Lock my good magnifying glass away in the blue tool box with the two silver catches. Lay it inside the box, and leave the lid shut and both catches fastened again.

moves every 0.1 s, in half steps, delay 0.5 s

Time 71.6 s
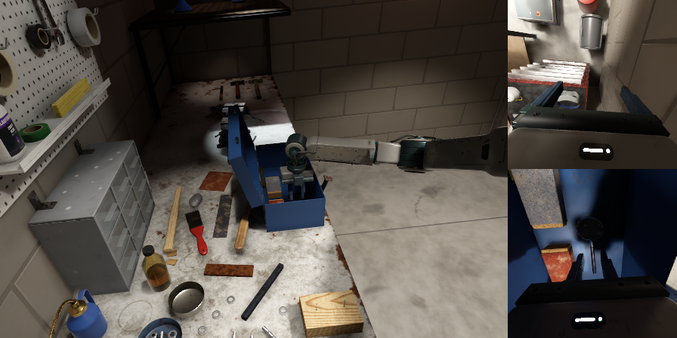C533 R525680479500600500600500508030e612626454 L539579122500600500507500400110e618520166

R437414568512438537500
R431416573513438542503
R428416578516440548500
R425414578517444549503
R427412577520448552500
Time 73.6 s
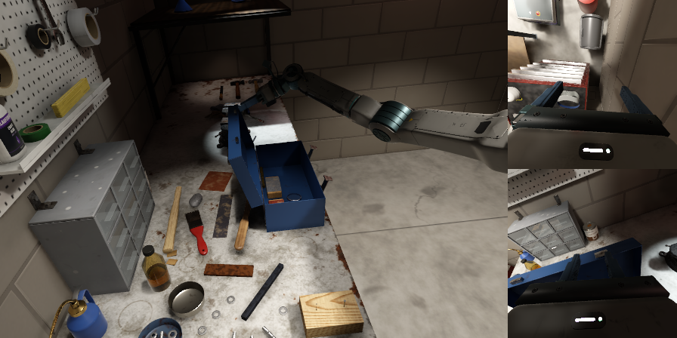C533 R477607520408539501506511599046e588601454 L539579122500600500507500400110e619520166

hold
hold
hold
hold
R503496497
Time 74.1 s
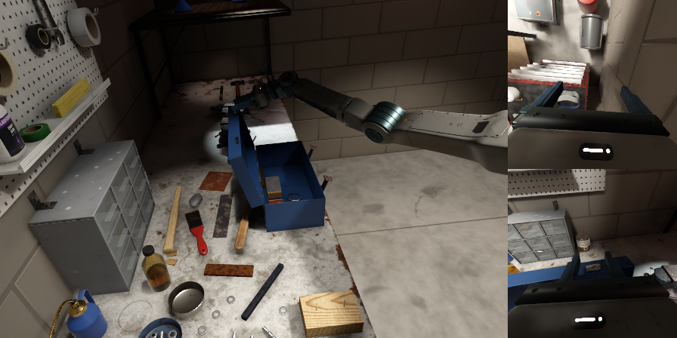C533 R472608523406532507506496600046e585600453 L539579122500600500507500400110e619520166

hold
hold
hold
R501506499
R501518499
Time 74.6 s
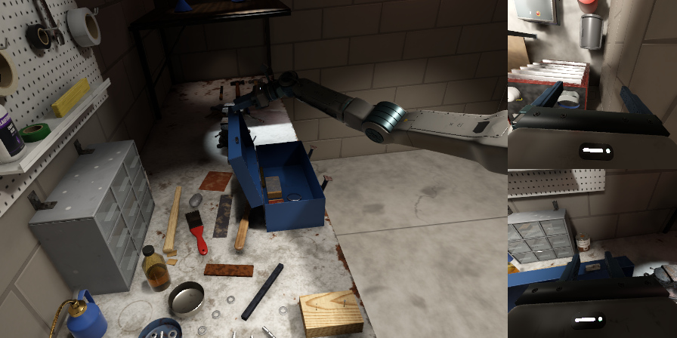C533 R472608523406532507506496600046e585600453 L539579122500600500507500400110e619520166

R500526500
R500528500
R501518499
R501508499500500500460
R504500499500500500460
R504496499499500501460
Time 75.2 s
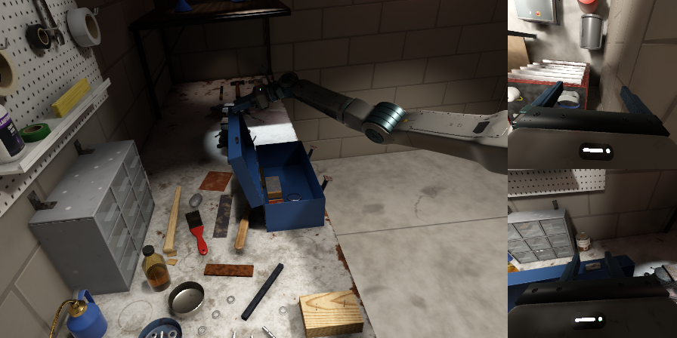C533 R472611523406532507506496600046e584601452 L539579122500600500507500400110e619520166

hold
R503498497500500500462
hold
hold
hold
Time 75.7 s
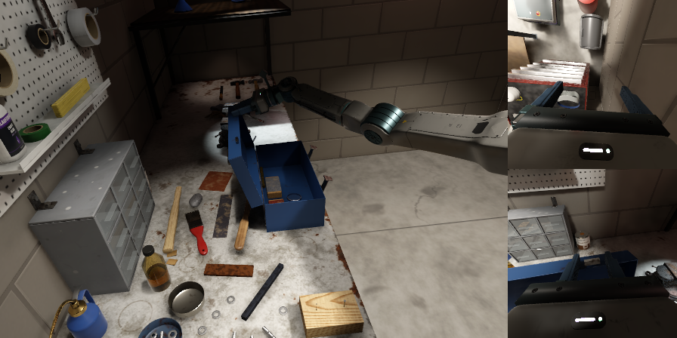C533 R472613524406532507506496600038e584601452 L539579122500600500507500400110e619520166

R510494499500502503500
R518492500500502506500
R531488502498502507500
R544486504498502507500
R552486504497500508500
R554486503498500510500
R552488504498500513500
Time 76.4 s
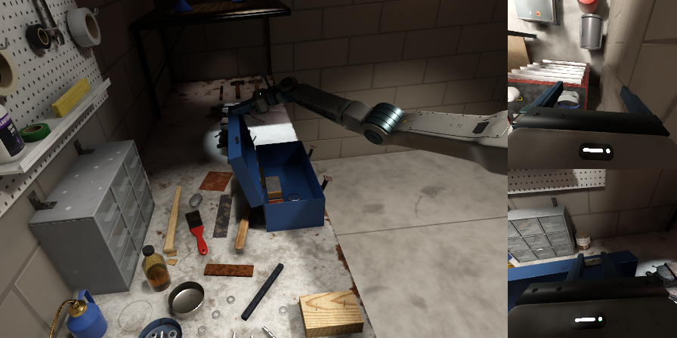C533 R472613523405532507506496600030e585602452 L539579122500600500507500400110e619520166

R548490502498502513500
R545492502499502514500
R544492501499502514500
R541494501499502517500
R541494501499502517500
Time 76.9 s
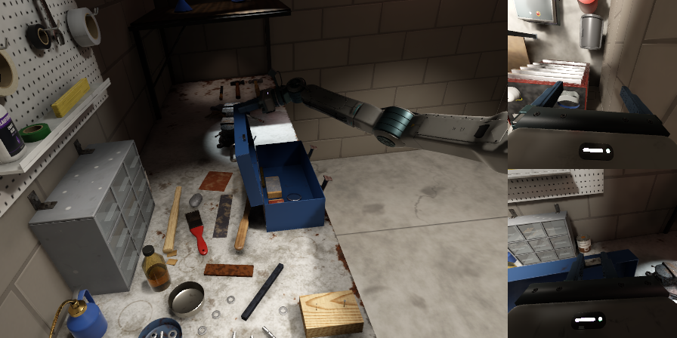C533 R479612524404526507506499600030e596606457 L539579122500600500507500400110e619520166

R538496501499500517500
R535496500499500514500
R533496500499500514500
R533498500499502517500
R533498500499502517500
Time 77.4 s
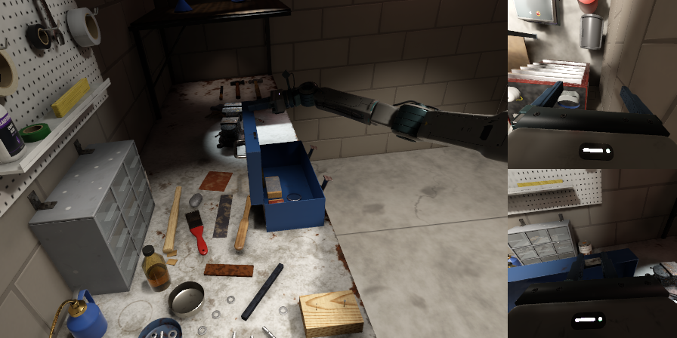C533 R488611525401513506507501600030e613606463 L538579123500600500507500400110e618520166

R535500500499502520500
R535500500499500520500
R538502501499500523500
R544504501499500525500
R552508501496500528500
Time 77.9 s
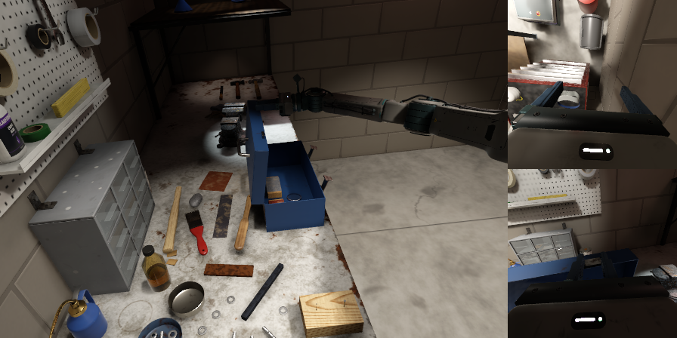C533 R494611525400501506506503600030e620603465 L538579123500600500507500400110e618520166

R562516503496500528500
R573524504494500529500
R585534504494500527500
R592546506493498525500
R593558508492496515500
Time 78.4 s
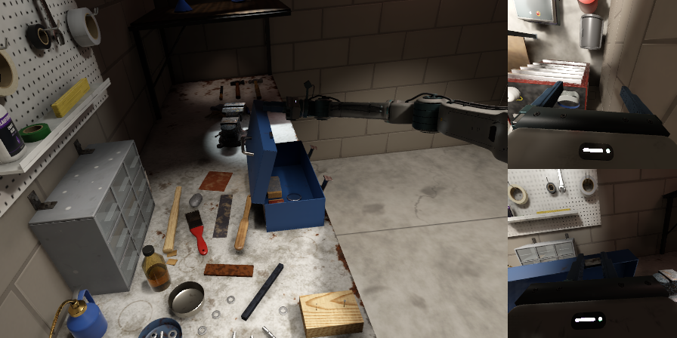C533 R501612526401485506506504600030e625603466 L539579122500600500507500400110e618520166

R590568507491496505500
R582578507492494491500
R575586505494492481500
R563588505494490473500
R551586503495490467500
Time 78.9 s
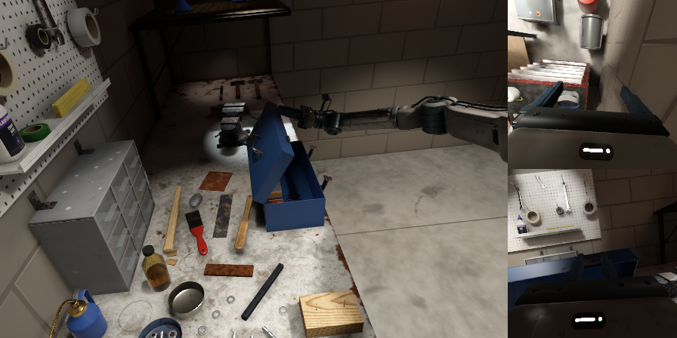C533 R515617527406467506504508600030e630605466 L539579123500600500507500400110e618520166

R538580503495490464500
R530576503496490463500
R524572503497490467500
R520570501497492473500
R515564502497494481500
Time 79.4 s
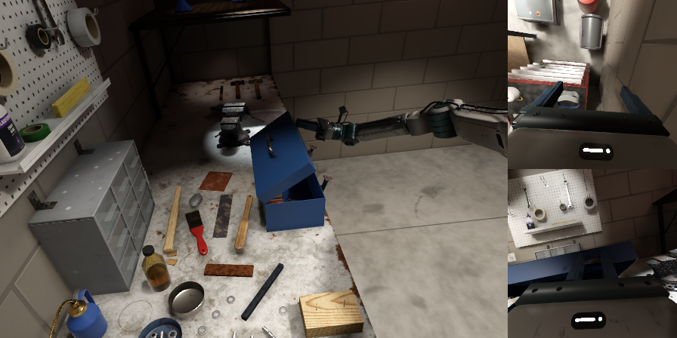C533 R532634528404472502499511599031e636607465 L539579122500600500507500400110e618520166

R511554501
R507542502497498494500
R506530500
hold
R503506500497500500515
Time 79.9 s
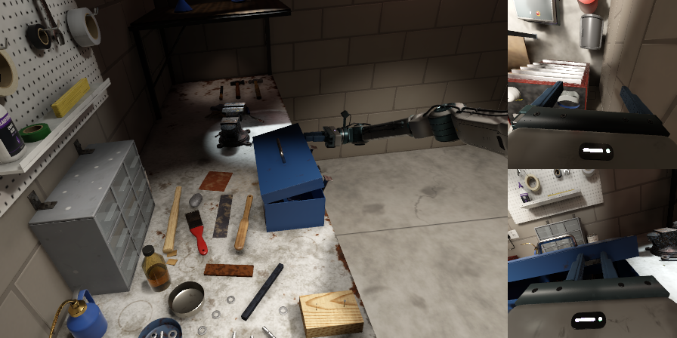C533 R539650529400495495494513599030e637611464 L539579122500600500507500400110e618520166

hold
R503496500
hold
hold
hold
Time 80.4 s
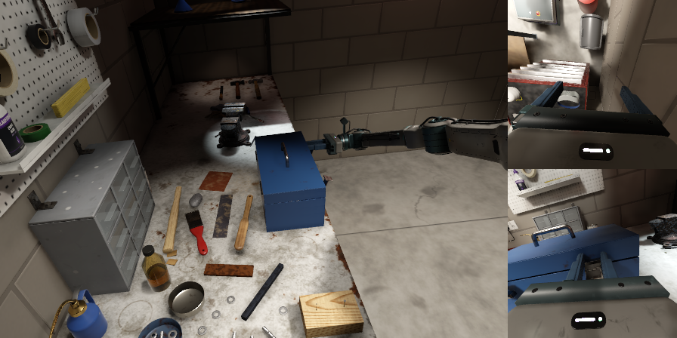C533 R540659529400500492492514599031e632619460 L539579123500600500507500400110e618520166

hold
hold
hold
R514494501500500500514
R523492501
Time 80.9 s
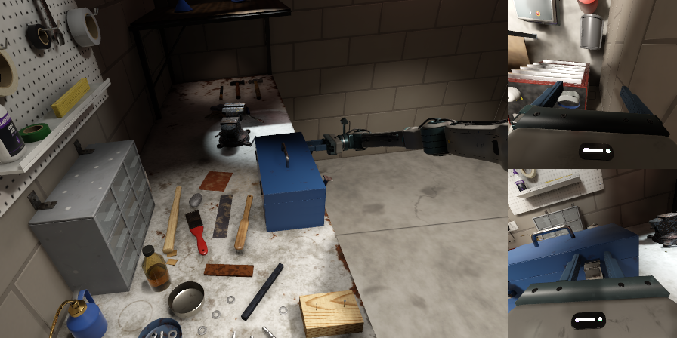C533 R540659529400500492492515599046e631620460 L539579122500600500507500400110e618520166

R523490501
hold
R507496499
hold
hold
hold
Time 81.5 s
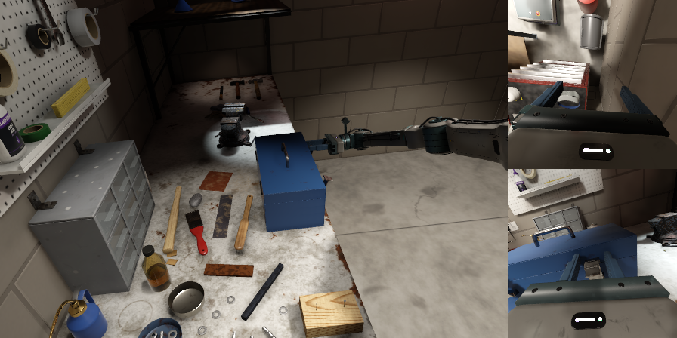C533 R542659529400500492493515599056e633618461 L539579122500600500507500400110e618520166

hold
hold
R503494497
R503486497e500490500 L504488499e497490500
R501470499e499474499 L501472499e497474500
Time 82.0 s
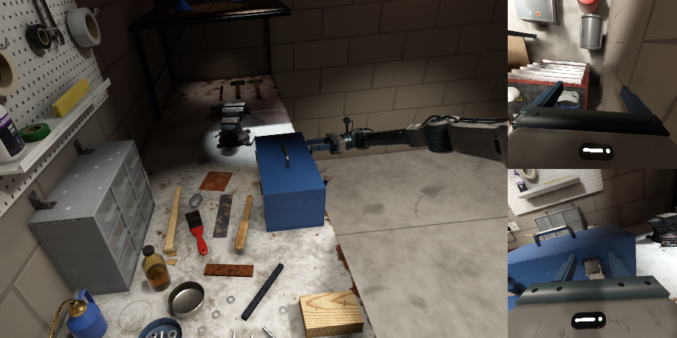C533 R543659529400500492493515599060e634618461 L539579122500600500507500400110e618520166

R503452500e500456500 L501452499e497456503
R504440499e506442503 L503440500e497446503
R503436497e506438503 L504438499e497444503
R503442497e499446499 L504444499e497446500
R501456499e493464495 L504460499e499456499
R501476499
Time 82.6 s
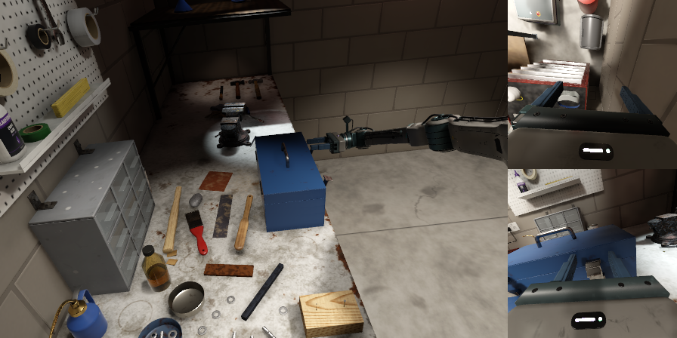C533 R543656529400500492492515599060e634614461 L539577122500600500507500400110e618517166

L501494499
hold
hold
hold
hold
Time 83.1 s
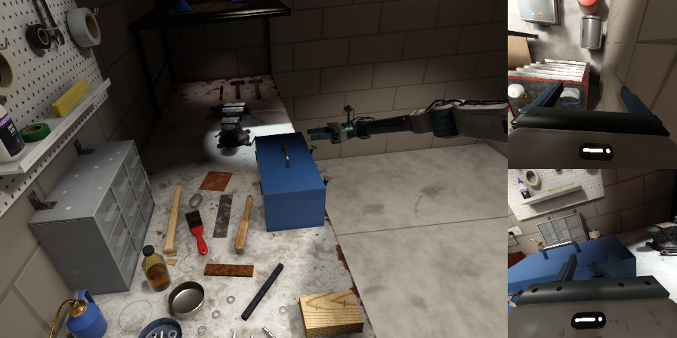C533 R543646529400500492492515599060e635605461 L539566122500600500507500400110e618508166

R505498493513494494507
R503502489528488486516
R504504483544480477500
R505506482554474473521
R508506482562468471500
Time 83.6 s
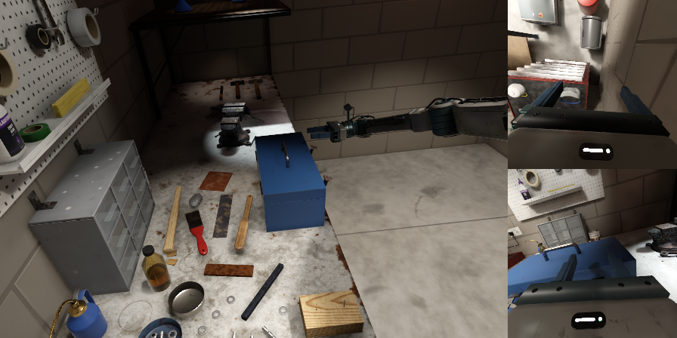C533 R543645529400500492493515599060e634604461 L539566122500600500507500400110e618507166

R508508485568464468511
R508508488571462468500
R505512490571462468510
R503514492570460470500
R502516496570458470503
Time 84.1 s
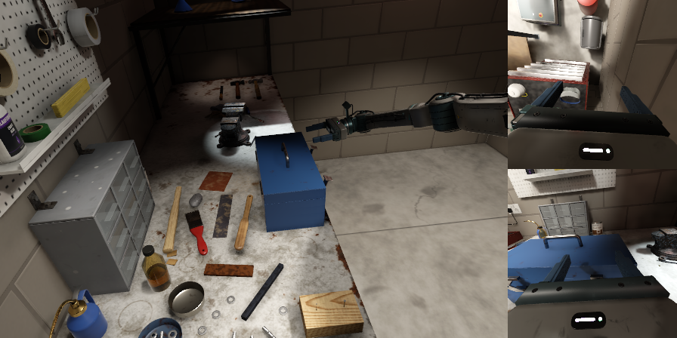C533 R543646527403516483482492598086e634598463 L539566122500600500507500400110e618507166

R499518501568458471500
R497520506568458471500
R495520512569460472500
R494518514569460472500
R493516517567462472500
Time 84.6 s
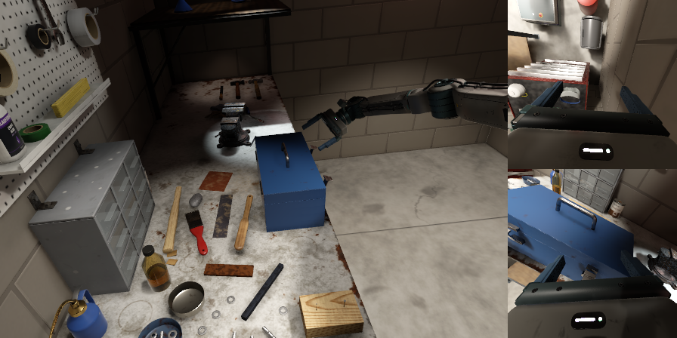C533 R544650525416548474451455575110e632589466 L539565122500600500507500400110e618507166

R492512515561464475500
R492508512553468479500
R493506507542474484500
R497502503526484490500
R500500500513492496500
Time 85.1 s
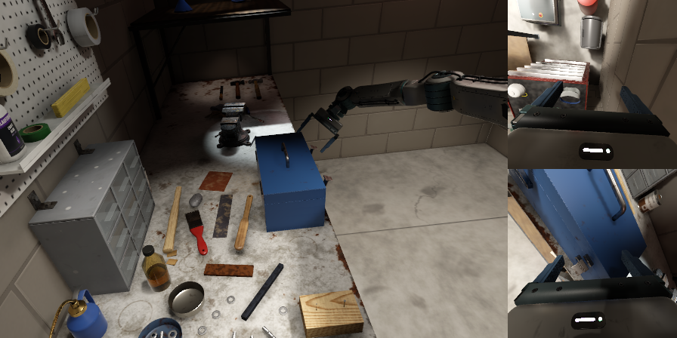C533 R542654526436575482424441528110e629585467 L539565123500600500507500400110e618507166

hold
hold
R504496499500500500500
hold
R497502497
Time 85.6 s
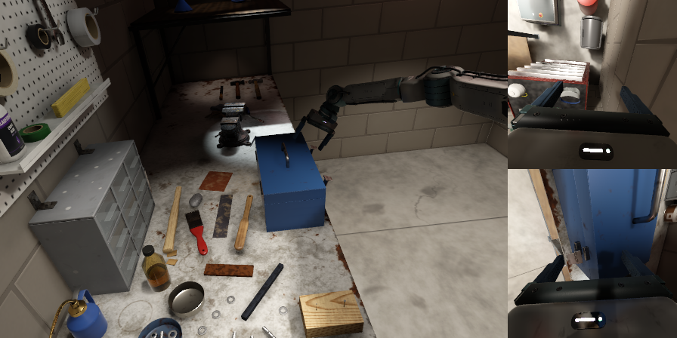C533 R540657529448586497415448494110e629583467 L539566122500600500507500400110e618507166

R485510498
R472516496500502500500
R461512495
R461504495
R465500494
R476498495
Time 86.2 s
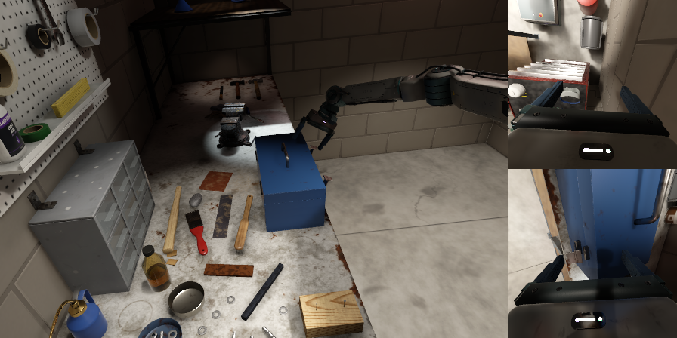C533 R540657529449586498415449493110e628585467 L539565122500600500507500400110e618507166

hold
R494500497
R497508497
R497518497
R496524498
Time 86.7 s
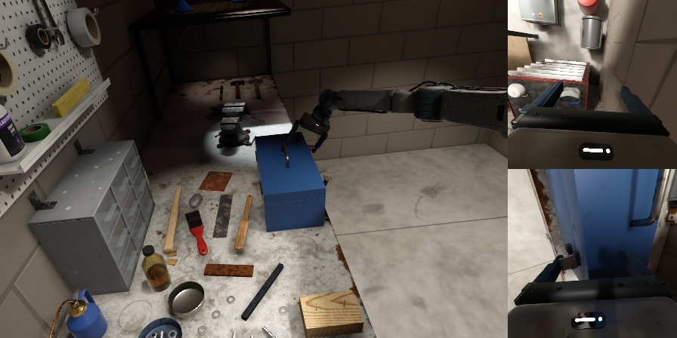C533 R533659528449586498414449494110e621595463 L539565123500600500507500400110e618507166

R499520499500500497500
R501518499501500489500
R504514499501500480500
R507510499501500472500
R507506499502500466500
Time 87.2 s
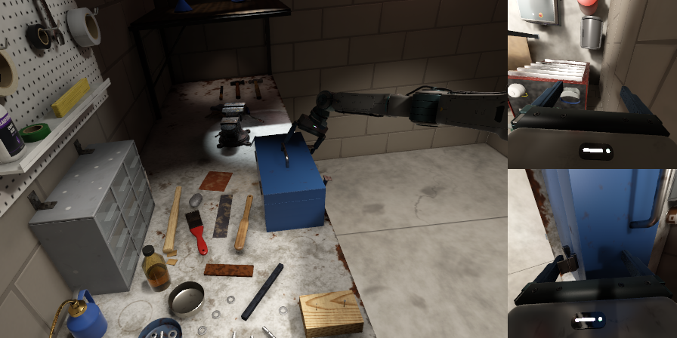C533 R531661528448586498415448494110e618597462 L539565122500600500507500400110e618507166

R507504499503500462500
R507504499502500460500
R507506499502500466500
R507510499501500472488
R507512499501500475500
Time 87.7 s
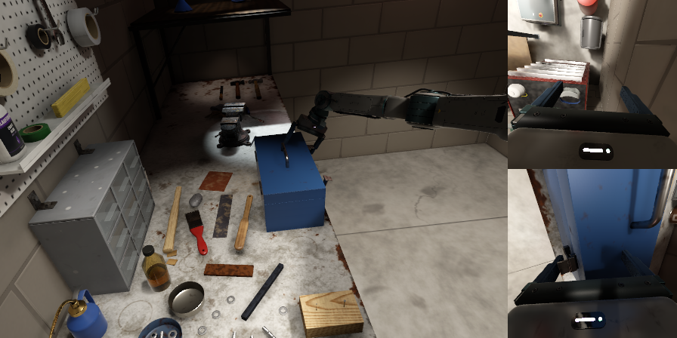C533 R532660528452588498412452493110e615598461 L540566122500600500507500400110e618507166

R509512498501502477500
R509514498501502477500
hold
R504518496501500480500
R502516496501500483506
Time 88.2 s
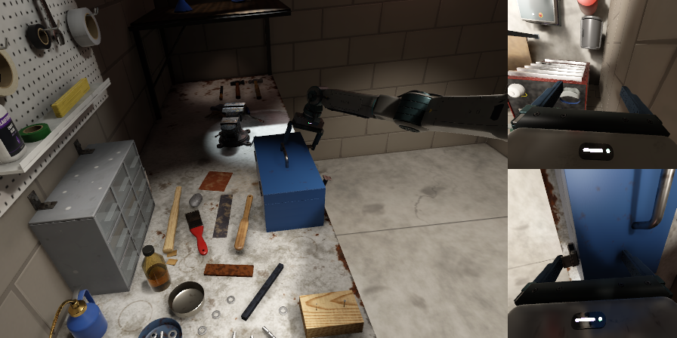C533 R532658528467594499406467492110e605597459 L539566122500600500507500400110e618507166

R502512496
R504502496501500489500
R509486498500500494500
R511472498500500497500
R516454499500500503500
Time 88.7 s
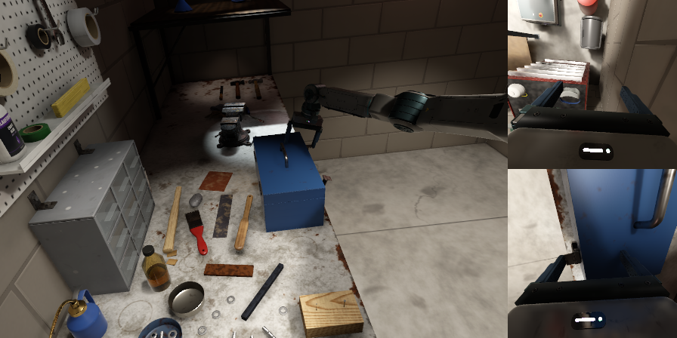C533 R533657528473596500404473493104e602596458 L539566122500600500507500400110e618507166

R519454497498500504500
L510498496
hold
R503494497
hold
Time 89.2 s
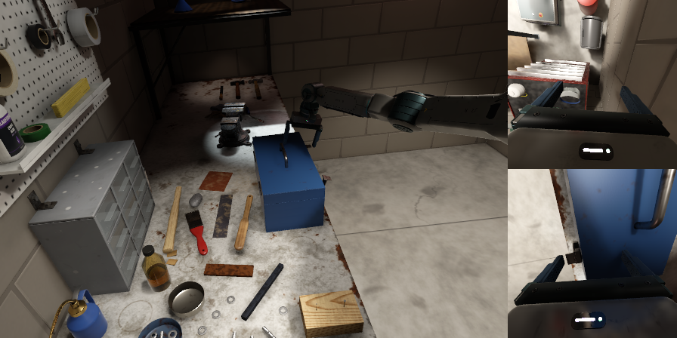C533 R533656528476597500403476493110e604596459 L538566122500600500507500400110e618507166

hold
R507502481493496501500
R513500458484492501500
R522500432474488502500
R524498413466486501500
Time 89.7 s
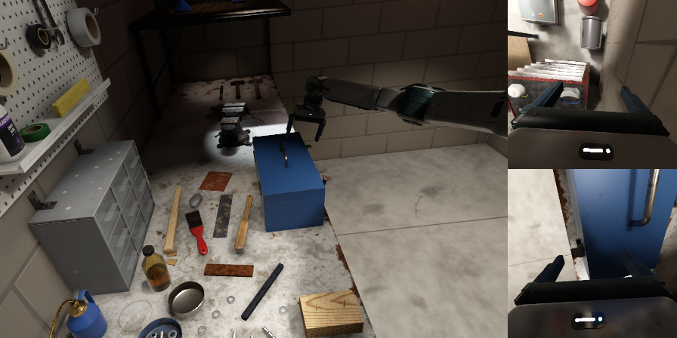C533 R535650528474597499404474493110e610594461 L539565122500600500507500400110e618507166

R527498398457482503500
R527500387452480503500
R530500381447478504500
R535500377446476506500
R537502377447474510500
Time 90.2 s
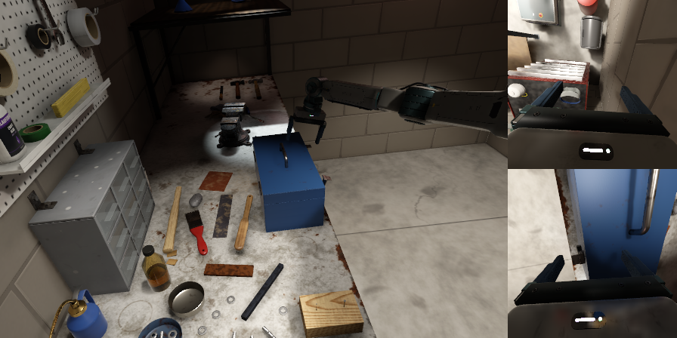C533 R536651523474596492404474491110e613593462 L539565123500600500507500400110e619507166

R536502379450472513500
R528506388455478516500
R518510400461486519500
R501516421472496520500
R490518441481504517500
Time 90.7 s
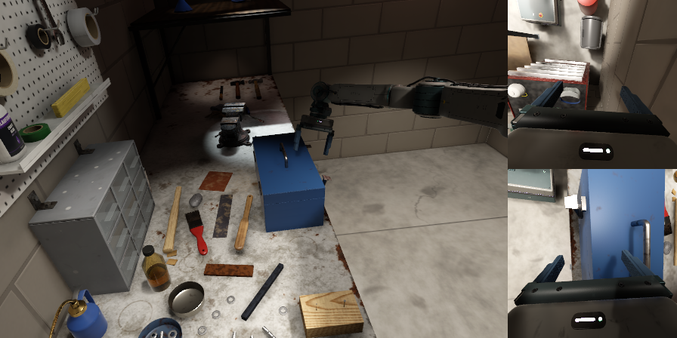C533 R542652498476586454406467487110e624589465 L539566122500600500507500400110e618507166

R490512466489506512500
R495506483
R500500494
hold
hold
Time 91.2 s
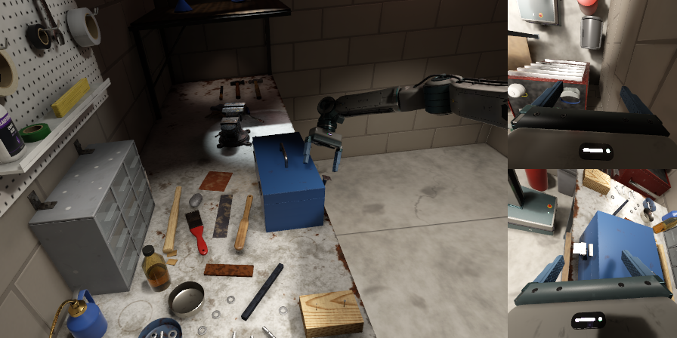C533 R545655478474566430413452488110e630589466 L539565122500600500507500400110e618507166

R492504488500502500500
R480508481
R468508480
R463504485
R464500492
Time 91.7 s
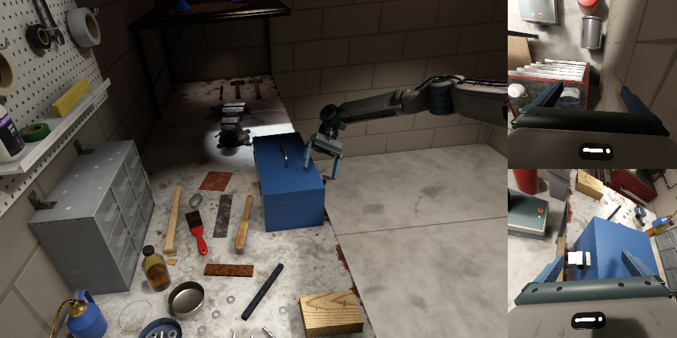C533 R544656475469563429415449491110e631589466 L539565122500600500507500400110e618507166

R471498494
R482498498
hold
R497506500
R499514499
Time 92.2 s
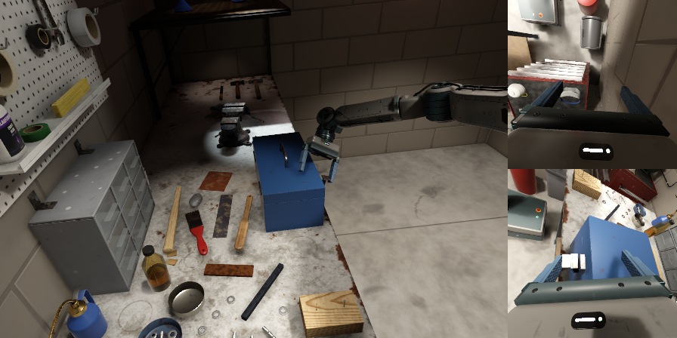C533 R539658472469563429414449492110e628597463 L539565122500600500507500400110e618507166

R499522499
R500524500
R504520499502500493500
R507516502502500485500
R507512502501500475500
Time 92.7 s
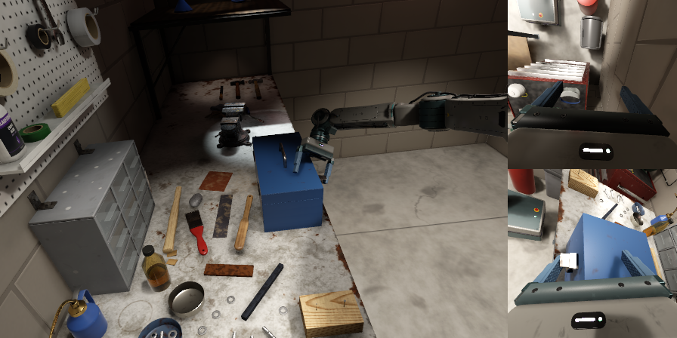C533 R536658471469563429414449492110e626600462 L539565122500600500507500400110e618507166

R508508506503500468500
R510506505503500462500
R508506503505502461500
R507506502505502463500
R506508500503500468488
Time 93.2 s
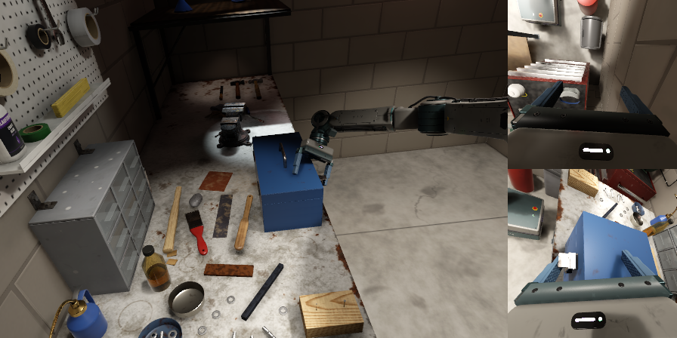C533 R535659471470563429414449492110e623603460 L540566121500600500507500400110e618507166

R504512499503500473500
R503514500504500478500
R503516500504502480500
R503516500504500480500 L495496507
R501520501504500480500
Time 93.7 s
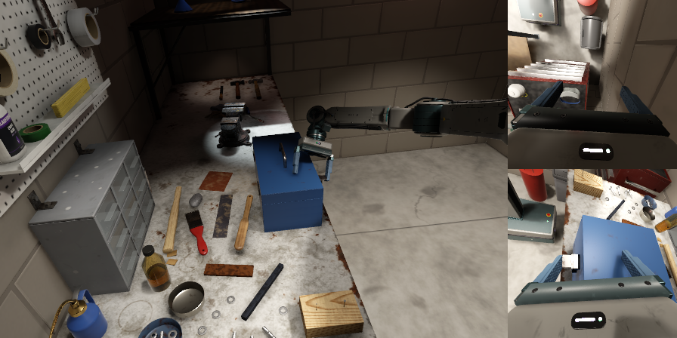C533 R537657472481568430407465492110e619604460 L540566122500600500507500400110e618507166

R501520501504500480510
R501518501
R501512501
R506498503500502492500
R510482502502502496500
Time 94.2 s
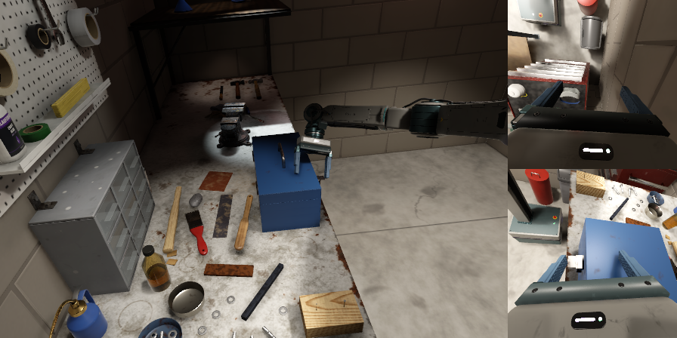C533 R537656471486570430405471491100e616604459 L540566121500600500507500400110e618507166

R514464504500500500500
R517452501501500504500
R517460498
hold
hold
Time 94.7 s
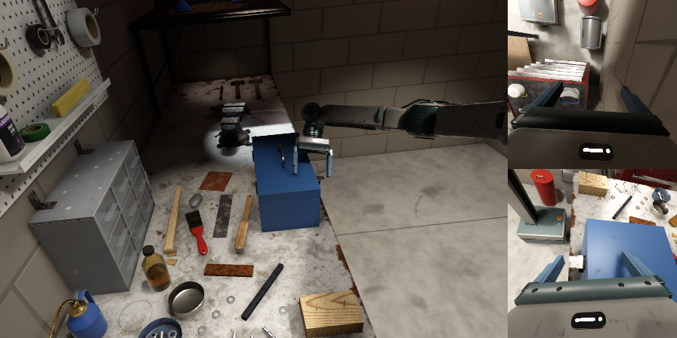C533 R537655471489571430403476491110e617603460 L539566122500600500507500400110e618507166

hold
hold
hold
L503498500
R504498499
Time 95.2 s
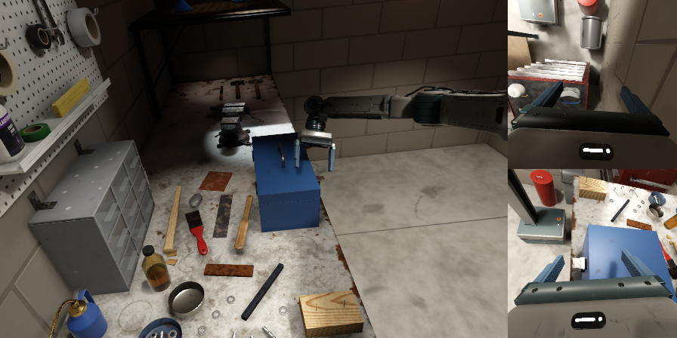C533 R539649472487571431404474491110e623596463 L539565122500600500507500400110e619507166

R503504497501502507500
R499512496505504514500
R493522495509508522500
R490530495511510527500
R489530497511510530500
